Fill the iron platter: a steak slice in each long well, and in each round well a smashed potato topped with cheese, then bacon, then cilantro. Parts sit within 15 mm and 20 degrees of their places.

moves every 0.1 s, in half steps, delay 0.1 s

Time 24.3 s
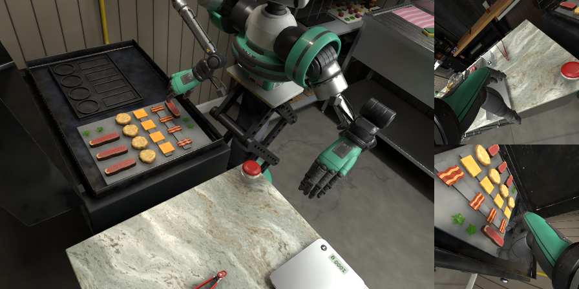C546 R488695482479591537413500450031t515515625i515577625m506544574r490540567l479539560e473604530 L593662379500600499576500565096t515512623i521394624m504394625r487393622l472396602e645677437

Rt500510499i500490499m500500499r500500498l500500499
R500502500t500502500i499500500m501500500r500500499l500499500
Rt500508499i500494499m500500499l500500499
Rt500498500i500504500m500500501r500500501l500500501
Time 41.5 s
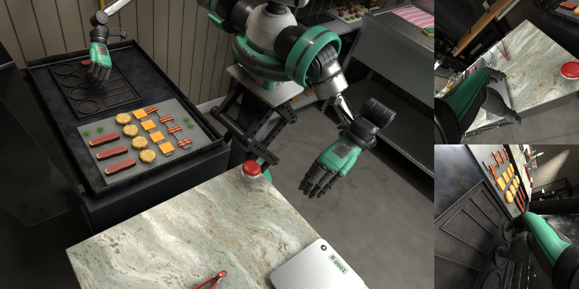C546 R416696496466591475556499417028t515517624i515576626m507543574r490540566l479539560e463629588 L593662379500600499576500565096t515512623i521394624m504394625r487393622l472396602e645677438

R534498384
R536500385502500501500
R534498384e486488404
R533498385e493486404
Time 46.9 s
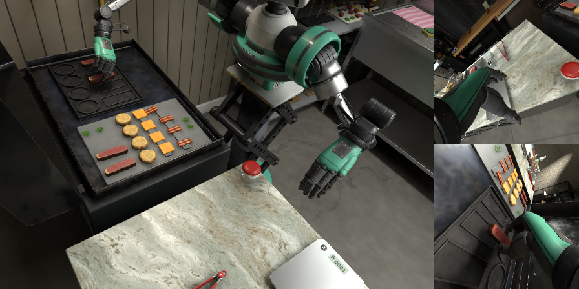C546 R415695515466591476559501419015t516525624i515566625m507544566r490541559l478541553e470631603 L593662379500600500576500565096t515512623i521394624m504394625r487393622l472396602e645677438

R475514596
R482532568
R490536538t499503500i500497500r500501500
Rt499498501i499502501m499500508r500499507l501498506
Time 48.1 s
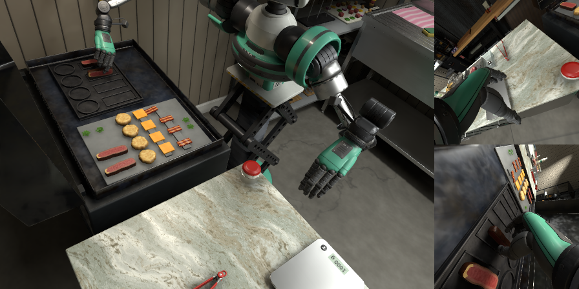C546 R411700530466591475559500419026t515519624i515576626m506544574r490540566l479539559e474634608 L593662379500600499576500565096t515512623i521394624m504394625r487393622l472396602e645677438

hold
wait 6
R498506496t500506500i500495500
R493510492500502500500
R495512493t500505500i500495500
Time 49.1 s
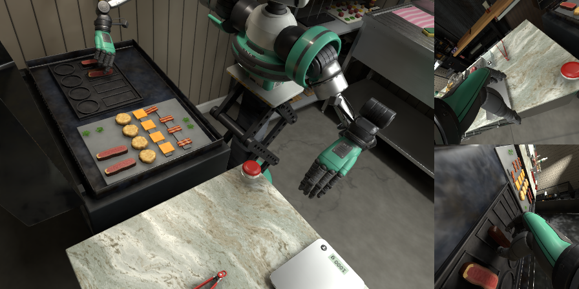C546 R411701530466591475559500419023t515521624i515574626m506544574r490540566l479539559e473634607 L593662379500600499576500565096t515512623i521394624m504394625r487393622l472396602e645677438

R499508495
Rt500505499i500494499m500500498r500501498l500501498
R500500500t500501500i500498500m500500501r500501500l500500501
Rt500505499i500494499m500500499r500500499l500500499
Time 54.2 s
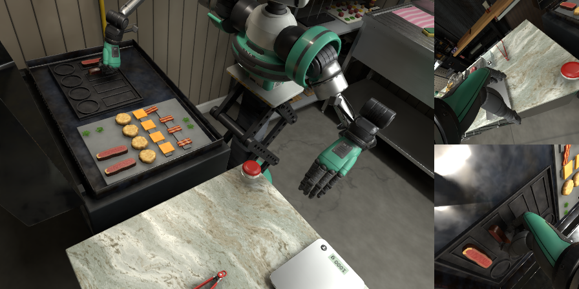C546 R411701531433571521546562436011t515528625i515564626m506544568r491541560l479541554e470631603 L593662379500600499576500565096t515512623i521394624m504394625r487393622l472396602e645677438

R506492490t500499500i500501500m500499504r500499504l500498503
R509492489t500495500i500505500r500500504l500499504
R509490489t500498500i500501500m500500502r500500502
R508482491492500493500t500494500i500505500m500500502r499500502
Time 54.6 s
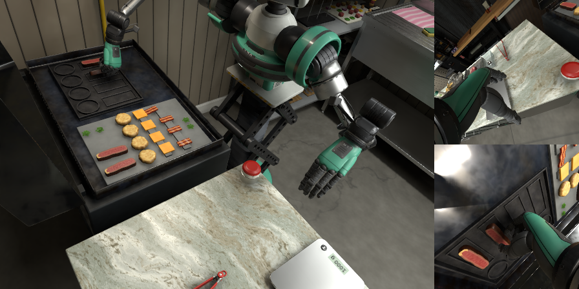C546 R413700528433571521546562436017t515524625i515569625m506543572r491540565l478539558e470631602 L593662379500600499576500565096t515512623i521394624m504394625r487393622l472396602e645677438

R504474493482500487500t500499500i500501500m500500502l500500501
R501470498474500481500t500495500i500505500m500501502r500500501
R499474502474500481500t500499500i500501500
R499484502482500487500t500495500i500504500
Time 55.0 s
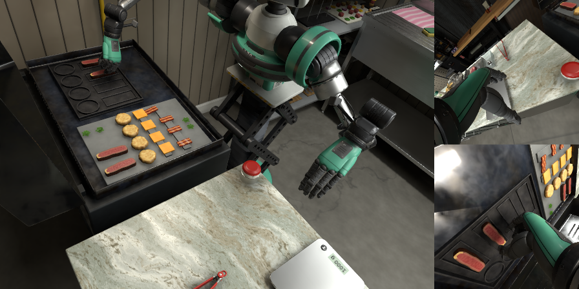C546 R414695527441580510552547428023t515520625i515573626m506543574r490540566l478539559e472631606 L593662379500600499576500565096t515512623i521394624m504394625r487393622l472396602e645677438

hold
hold
R500500500
hold
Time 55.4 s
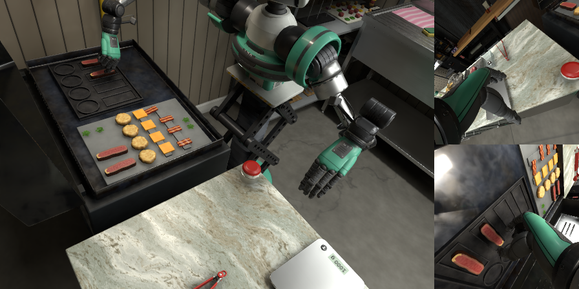C546 R414694527443582507553543427028t515517625i515576626m506544574r490540566l478539559e472631606 L593662379500600499576500565096t515512623i521394624m504394625r487393622l472396602e645677438

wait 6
R503478490
R509460473498500499500e490486490
R517460438495500497500e479478472
R527478409492502493500e469476453
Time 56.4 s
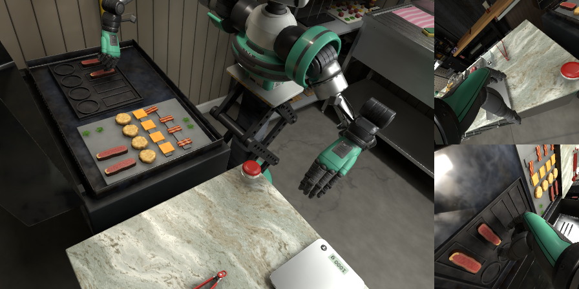C546 R415690524443582507553542426028t515517625i515576626m506544574r490540566l478539559e471629604 L593662379500600499576500565096t515512623i521394624m504394625r487393622l472396602e645677438

R532492392489502491500e466480439
R531498389488502493500e468482436
R533500390488502493500e471484433
R533498390486502492500e472486429
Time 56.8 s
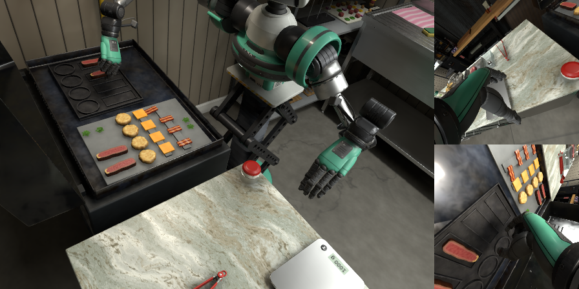C546 R421688502447585502554535423028t515517625i515576626m506544574r490540566l478539559e464625591 L593662379500600499576500565096t515512623i521394624m504394625r487393622l472396602e645677438

R533498390486502492500e475488426
R533496390486502492500
R535500391486502492500
R532500392486502492500
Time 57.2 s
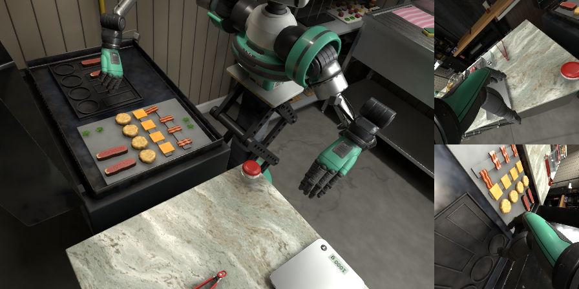C546 R427688480453588495554525420028t515517625i515576626m506544574r490540566l478539559e460624576 L593662379500600499576500565096t515512623i521394624m504394625r487393622l472396602e645677438

R532500392488502493500e491502419
R532498392488502493500e496500415
R533498390486502492500e500504415
R533498390486502492500e505512415
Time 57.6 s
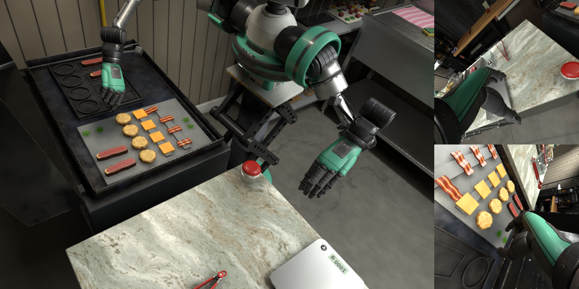C546 R434688458457590489554515417028t515517625i515576626m506544574r490540566l478539559e459624559 L593662379500600499576500565096t515512623i521394624m504394625r487393622l472396602e645677438

R530500391486502492500e509516411
R530500391488502493500
R530512395489502496500
R529526401490502497500
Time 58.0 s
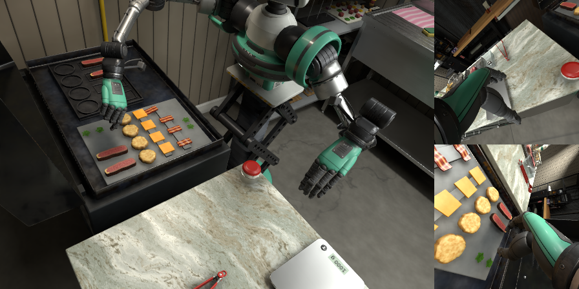C546 R441688435462591482553505415028t515517625i515576626m506544574r490540566l478539559e462628541 L593662379500600499576500565096t515512623i521394624m504394625r487393622l472396602e645677438

R520548433
R508558466496500500500
R500542491
hold
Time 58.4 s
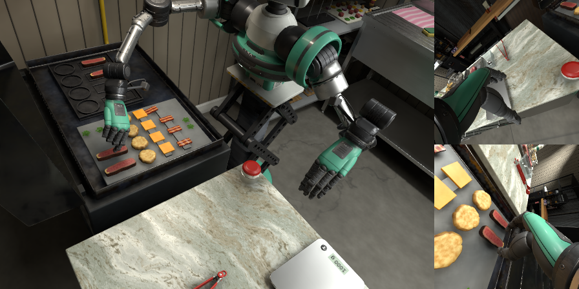C546 R444698423463591479553502415028t515517625i515576626m506544574r490540566l478539559e466635532 L593662379500600500576500565096t515512623i521394624m504394625r487393622l472396602e645677438

R498500503
hold
hold
hold
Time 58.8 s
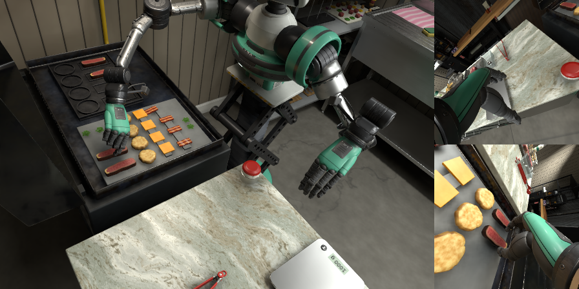C546 R444698423463590478553501415028t515517625i515576626m506544574r490540566l478539559e465636532 L593662379500600499576500565096t515512623i521394624m504394625r487393622l472396602e645677438

hold
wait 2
R498510499e502500497
R496520500502502501500e504502493
R496528500502504501500e504508493
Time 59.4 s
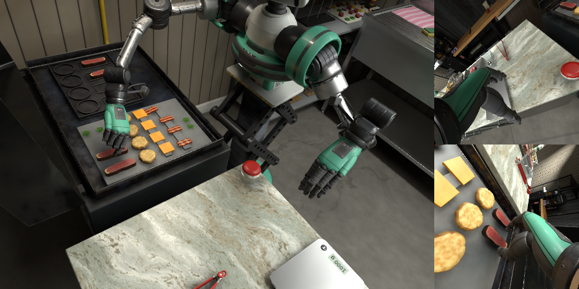C546 R444700423463590479553501415028t515517625i515576626m506544574r490540566l478539559e466636531 L593662379500600499576500565096t515512623i521394624m504394625r487393622l472396602e645677438

R498526499500504500500t501505500i500497500e503508495
R500520500t501507500i500494500e502508497
R500508500t500507500
R500502500t500506500i500494500
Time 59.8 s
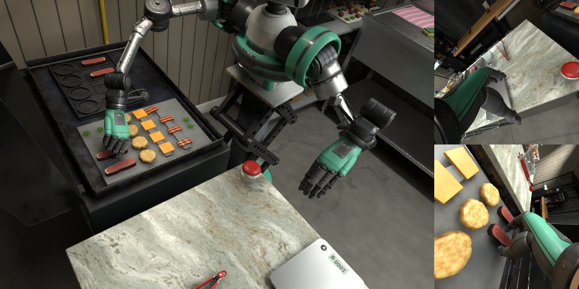C546 R443704423463590480551502414021t515522625i515572626m506544574r490540566l478539559e466637530 L593662379500600499576500565096t515512623i521394624m504394625r487393622l472396602e645677438

Rt500505500i500494500
Rt500505500i500494500
Rt500503499i500496499
Rt500506498i500494498m500500497r500500497l501500498
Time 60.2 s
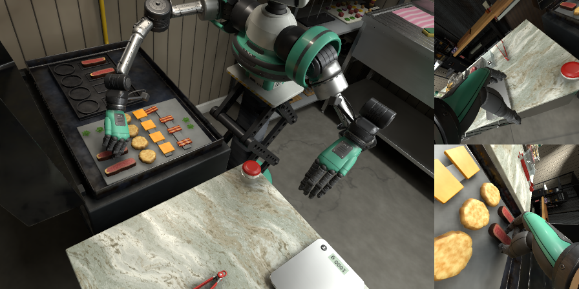C546 R443704423462590480551502414015t515526625i515568626m506544574r490540566l478539559e466637530 L593662379500600499576500565096t515512623i521394624m504394625r487393622l472396602e645677438

hold
Rt500508498i501492498m500500497r500500497l501500497
R500486504m500500497r500500497
R499460511
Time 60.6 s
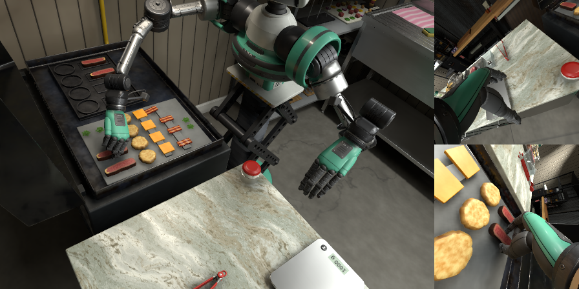C546 R443704423462590480551502414014t515527624i515567625m507544570r490540562l479539556e466637531 L593662379500600500576500565096t515512623i521394624m504394625r487393622l472396602e645677438

R491446536i501493499m500500497r500501498l500501498
R483454573500498500500
R475474608501496498500e466478607
R473488620501494498500m500500499r499501499e473486616
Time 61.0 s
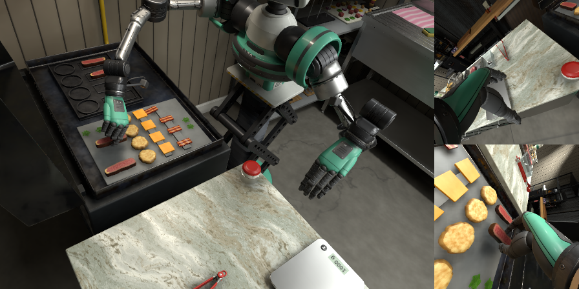C546 R441695436462590479552502415014t515527624i515567626m507544567r491541560l479540554e461631544 L593662379500600500576500565096t515512623i521394624m504394625r487393622l472396602e645677438

R473496623e482494616
R473498620500496500500e492500615
R473500620501494498500e500508613
R473500620501494498500e509506609
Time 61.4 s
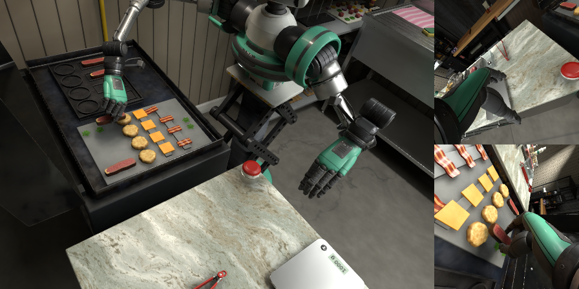C546 R435695460463590477555501416014t515527624i515567626m507544567r490541560l479540554e458631567 L593662379500600499576500565096t515512623i521394624m504394625r487393622l472396602e645677437

R473502623501496498500
R472498622501496498500
R472504622501494498500
R473500620
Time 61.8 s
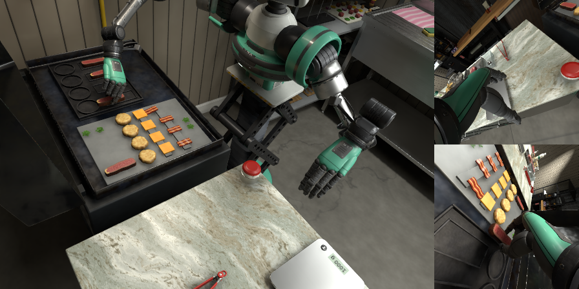C546 R430695484465591476557501418014t515527624i515567626m507544567r490541560l479540554e463633588 L593662379500600500576500565096t515512623i521394624m504394625r487393622l472396602e645677438

R473502620501496498500
R473502620501496498500
R474514605
R480532579500498500500
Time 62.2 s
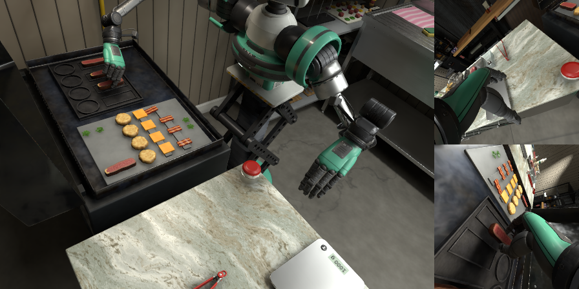C546 R425696507466591475559500419014t515527624i515567626m507544567r490541560l479540554e470635603 L593662379500600500576500565096t515512623i521394624m504394625r487393622l472396602e645677438

R489536547
R495522520
hold
R500500500
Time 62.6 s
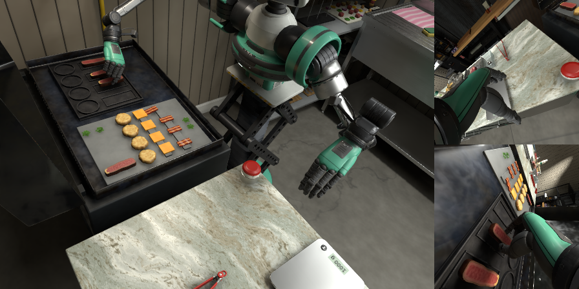C546 R423701513466591475560500420014t515527624i515567626m507544567r490541560l479540554e472636606 L593662379500600499576500565096t515512623i521394624m504394625r487393622l472396602e645677438

hold
hold
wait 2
R498510499
R497522501502500501500t501505500i501494499
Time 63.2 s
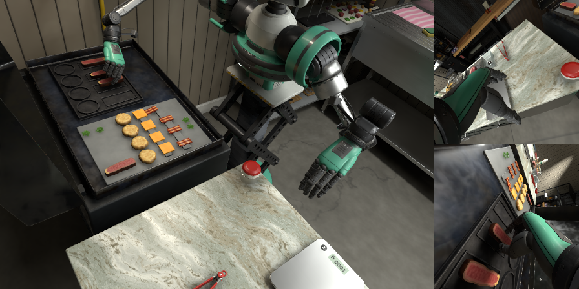C546 R423701513466591475560501420014t515527624i515567626m507544567r490541560l479540554e472636606 L593662379500600499576500565096t515512623i521394624m504394625r487393622l472396602e645677438

R497522501t500502500i500498500
Rt500499500i500501500
Ri500501500
Rt500498500i500502500
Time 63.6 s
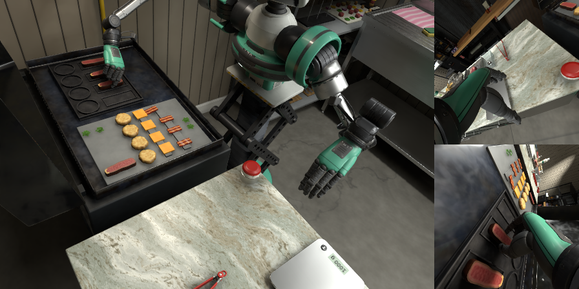C546 R423704513466591476560501420017t515525625i515569626m507544567r490541560l479540554e471636605 L593662379500600499576500565096t515512623i521394624m504394625r487393622l472396602e645677438

Rt500498500i500502500
Rt500495500i500506500m500500501r500500501l500500501
Rt500494500m500500504r500500502l500500502
Rm500500505r500501503l500500503
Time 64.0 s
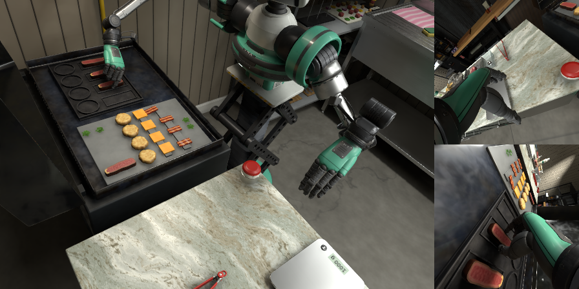C546 R423704513466591476560501420024t515521625i515574626m507544568r490541561l478540555e471636605 L593662379500600499576500565096t515512623i521394624m504394625r487393622l472396602e645677438

R502490497t500498500i500500499m500500505r500500503l500500502
R505466487t500498500i500501499l500500502
R511454460m500500502r500500502
R523462423r500500502e475488463
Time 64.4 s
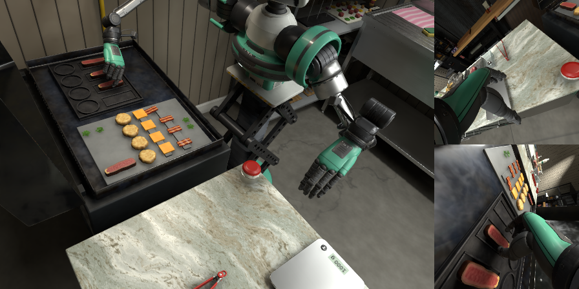C546 R424699510465591476560501420027t515518625i515576625m507544573r490541564l478540558e471635604 L593662379500600499576500565096t515512623i521394624m504394625r487393622l472396602e645677438

R533482394l501500501e463486440
R533492381r500499501
R533498381l500499501
R534498384r500499501l500499501
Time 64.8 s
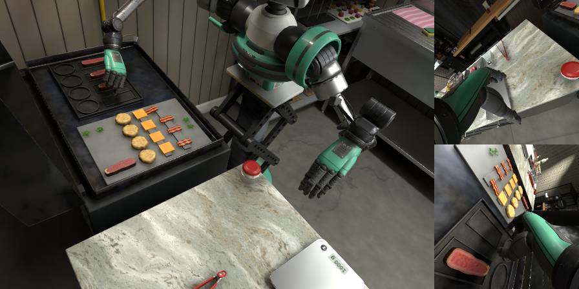C546 R430697488466591476560502420028t515517625i515576625m507544574r490541566l479540559e463633590 L593662379500600499576500565096t515512623i521394624m504394625r487393622l472396602e645677437

R536500385
R536500385e477492404
R535500382e482490398
R535500382e491490396
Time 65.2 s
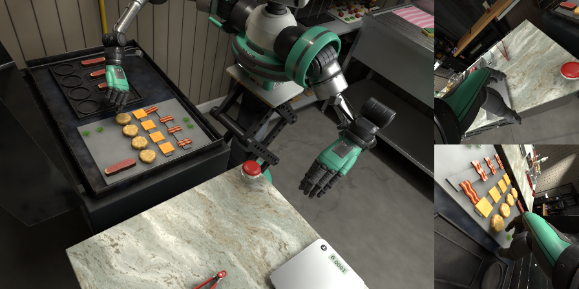C546 R437697464466591476560502420028t515517625i515576625m507544574r490540566l478539560e459632571 L593662379500600499576500565096t515512623i521394624m504394625r487393622l472396602e645677437

R535500382e498494391
R535498382
R534500384
R534500384
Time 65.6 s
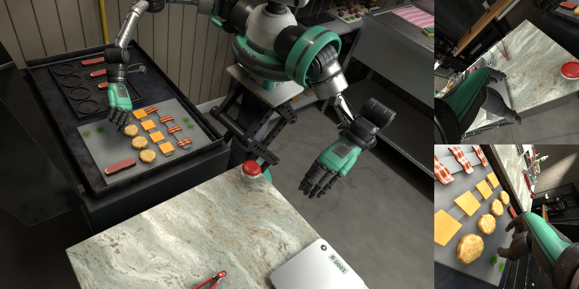C546 R444697441466591476560502420028t515517625i515576625m507544574r490540566l478539560e460632549 L593662379500600499576500565096t515512623i521394624m504394625r487393622l472396602e645677438

R534500384
R535500382e545514385
R532504392e553518387
R525510408e557522404
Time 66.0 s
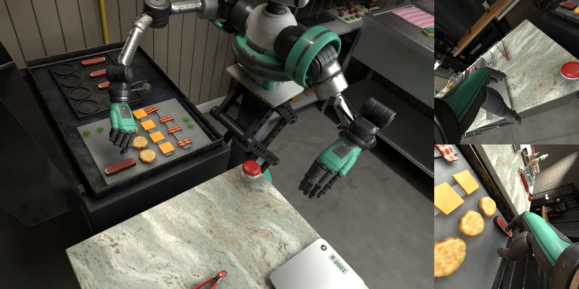C546 R451697418466591476560502420028t515517625i515576625m507544574r490540566l478539560e468635526 L593662379500600499576500565096t515512623i521394624m504394625r487393622l472396602e645677438

R518512436
R508508470
hold
hold
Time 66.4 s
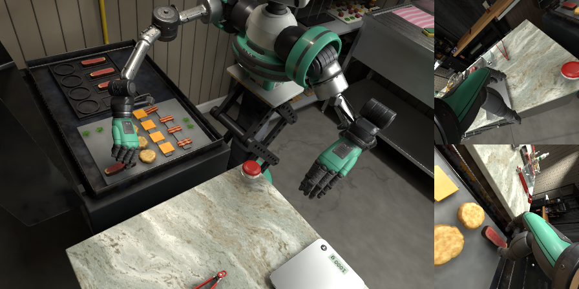C546 R453699409465591476560502420028t515517625i515576625m507544574r490540566l478539560e475638517 L593662379500600499576500565096t515512623i521394624m504394625r487393622l472396602e645677438

hold
hold
hold
hold
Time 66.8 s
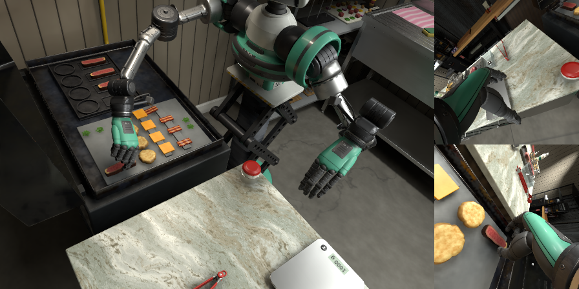C546 R453699409465591476560502420028t515517625i515576625m507544574r490540566l478539560e474638518 L593662379500600499576500565096t515512623i521394624m504394625r487393622l472396602e645677438

hold
R499510502
R499520502500502500500
R500526500500504500500
R498524499t500503500i500498500
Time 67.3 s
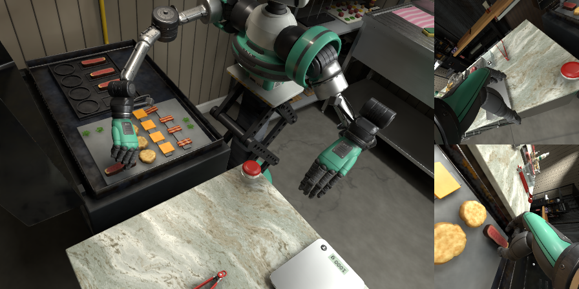C546 R453701409465591476559502419028t515517625i515576625m507544574r490540566l478539560e475640517 L593662379500600499576500565096t515512623i521394624m504394625r487393622l472396602e645677438

R500518500t500506500i500496500
R500510500i500496500
Rt500505500i500496500
Rt500505500i500496500
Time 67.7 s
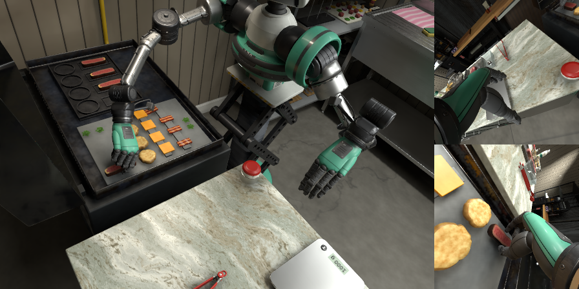C546 R453704409465591476558502419021t515522625i515572625m507544574r490540566l478539560e475641517 L593662379500600499576500565096t515512623i521394624m504394625r487393622l472396602e645677438

Rt500505500i500496500
Rt500505500i500496500
Rt500502499i500499500
R499500502t501505498i501495499m500500499r500500498l501500499
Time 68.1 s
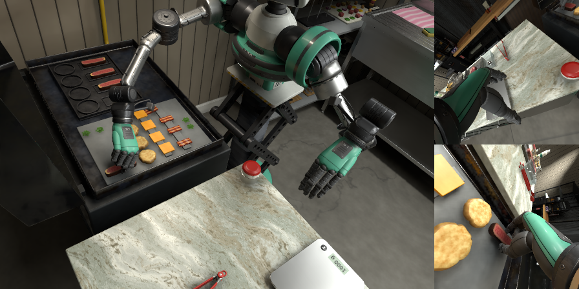C546 R453704409465591476558502419015t515526625i515570625m507544574r490540566l478539560e475641517 L593662379500600499576500565096t515512623i521394624m504394625r487393622l472396602e645677438

Rm500500497r500500497l501500497
R500486504t500506499i500494499r500500497
R500460509m500500497r500500497l500500497
R492446530m500500497r500500497
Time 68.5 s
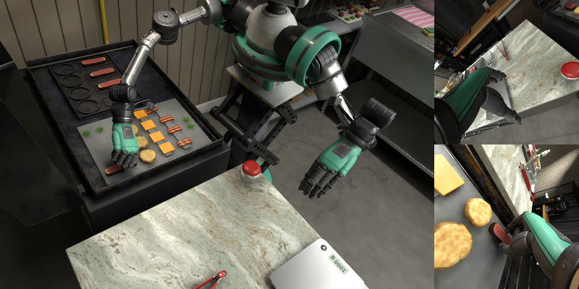C546 R453703410465591476558502419014t515527624i515569625m507544571r490540563l479539557e474640518 L593662379500600500576500565096t515512623i521394624m504394625r487393622l472396602e645677438

R484452569t500505499m500500497l500501498e448450571
R479470601m500500497r500501498
R476486618
R478496619
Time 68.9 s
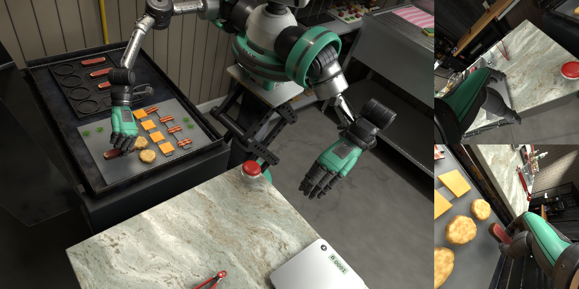C546 R450695424464590476558502419014t515528624i515569625m507544567r490540560l478540554e463631537 L593662379500600500576500565096t515512623i521394624m504394625r487393622l472396602e645677438

R476500618r500501499l500500499
R477500616501498498500e479492613
R476500618e488492606
R476500618
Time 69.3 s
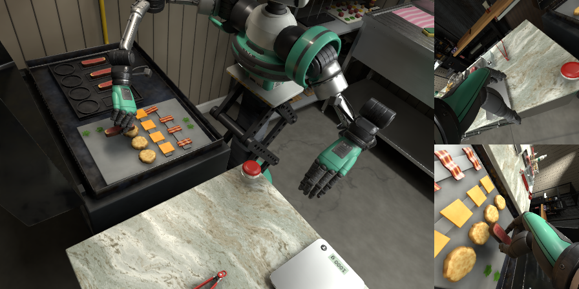C546 R445695447465590476559501419014t515528624i515569625m507544567r490541559l478540554e458629559 L593662379500600500576500565096t515512623i521394624m504394625r487393622l472396602e645677438

R474500619
R474500619
R475500617
R476502618e527506598
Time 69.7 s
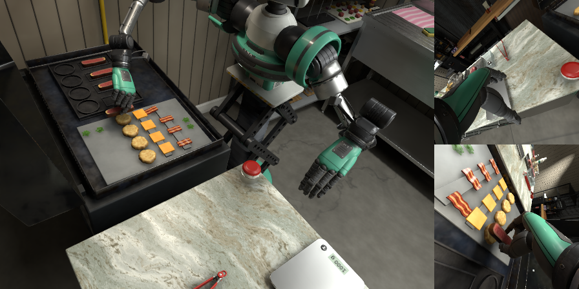C546 R440695471465590476559501419014t515528624i515569625m507544567r490542559l478540554e461631582 L593662379500600500576500565096t515512623i521394624m504394625r487393622l472396602e645677438

R476504618501498498500
R478514603
R482532575
R490536542
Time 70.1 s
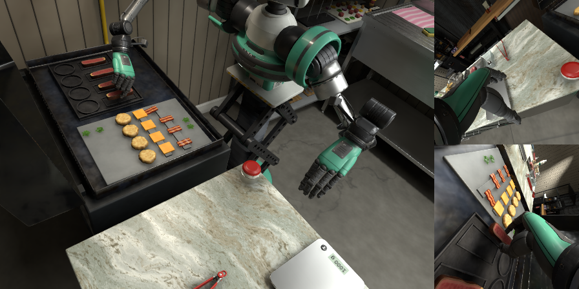C546 R436696492466591475560500420014t515528624i515569625m507544567r490542559l478540554e467633597 L593662379500600499576500565096t515512623i521394624m504394625r487393622l472396602e645677438

R495522518
hold
R500500500502500501500
hold
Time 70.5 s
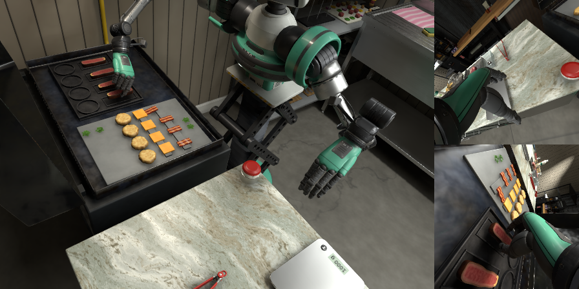C546 R435700496466591476560501420014t515528624i515569625m507544567r490542559l478540554e467634598 L593662379500600499576500565096t515512623i521394624m504394625r487393622l472396602e645677438

hold
hold
R500498500
hold
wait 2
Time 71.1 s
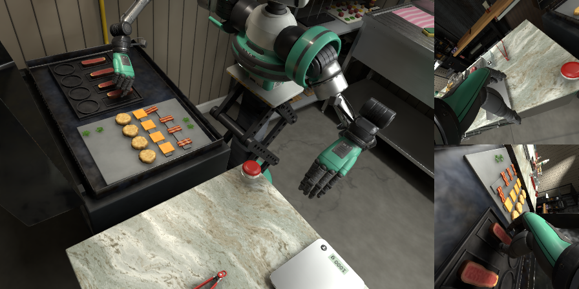C546 R435700496466591476560501420014t515528624i515569625m507544567r490542559l478540554e467634598 L593662379500600499576500565096t515512623i521394624m504394625r487393622l472396602e645677438

R500512500t499504499i501494499
R498524499t499503499i501495499
R498524499t500501500i500499500
Rt501500500i500501500
Rt501499500i500502500
